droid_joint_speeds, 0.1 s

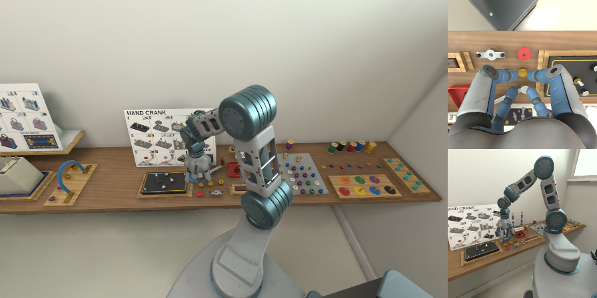R joints 74 -76 14 123 0 43 -1, 426 -145 77, 0 0 -100, 100 6 0, 32, tips 0 -25 156, 26 0 156, 0 26 156, -26 0 156. Torso joints 568. Base. Head -43 45. Camera -1 107 743, 52 -48 -71, -68 -73 0

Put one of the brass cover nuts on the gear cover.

[-0.02, 0.03, 0.16, 0.02, 0.00, -0.18, -0.01, 0.84, 0.000, 0.000, 0.000, 0.011, 0.000, 0.007, 0.000, 0.013, 0.007, -0.013, 0.000, 0.007, -0.001, 0.000, 0.000, 0.00, 0.00, 0.00]
